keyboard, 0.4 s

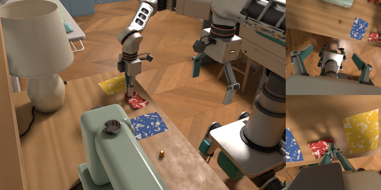R -42 696 971, -1 100 1, -49 -2 87, 2. L 216 453 657, 0 100 0, -44 0 90, 144. Camera 1483, 1 59 81, 100 -3 0

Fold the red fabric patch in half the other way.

R> d20 r22 s33 i10 j6 x2
